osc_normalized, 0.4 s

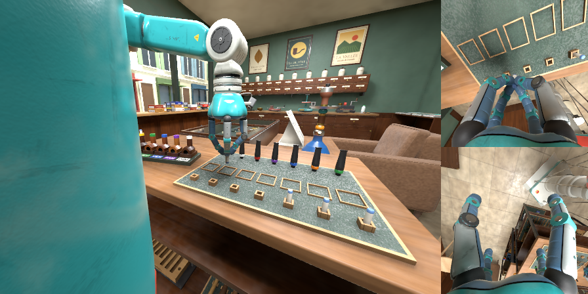R 341 -299 1128, 0 1 -100, 0 100 1, 126, tips 0 -73 123, 72 0 123, 0 72 123, -72 0 123. L 315 356 959, 0 -1 -100, 83 -56 0, 4, tips 0 9 122, 9 0 123, 0 -8 123, -9 0 123. Base. Head 58 16. Camera 126 80 1065, 50 82 -28, 85 -53 0

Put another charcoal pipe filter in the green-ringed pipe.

[0.000, 0.000, 0.000, 0.000, 0.000, 0.000, -1.00, 0.000, 0.000, 0.000, 0.000, 0.000, 0.000, 0.000, 0.000, 0.000, 0.000, 0.000, 0.000, -0.183, 0.554, 0.071, -0.005, -0.007, 0.071, 1.00, 0.000, 0.000, 0.000, 0.000, 0.000, 0.000, 0.000, 0.000, 0.000, 0.000, 0.000, 0.000, 0.000, 0.000, 0.000, 0.000, 0.000]
